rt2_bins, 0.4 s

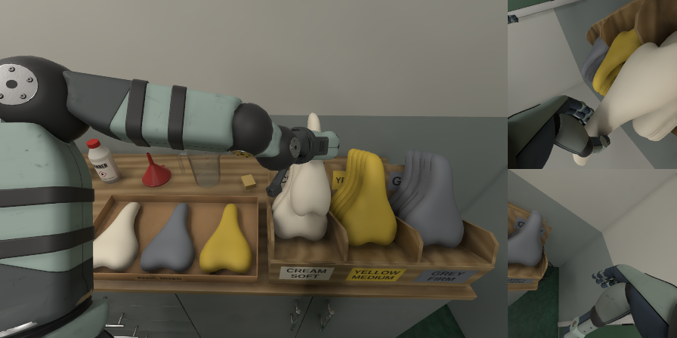R 446 -412 1341, 1 -1 -100, 91 -42 1, 81, tips 13 -10 103, 18 89 104, 3 90 105, -11 90 102. L 579 72 1240, 81 30 -50, -35 94 1, 29, tips 13 -19 104, 17 -61 105, 3 -60 105, -10 -59 101. Base. Head 23 41. Camera 132 32 1548, 69 29 -66, 39 -92 0

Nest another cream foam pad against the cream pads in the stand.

0 128 128 128 128 128 128 0 128 128 128 128 128 128 128 128 128 128 128 128 123 127 119 129 128 128 215 128 128 128 128 128 128 128 128 128 128 128 128 128 128 128 128 128
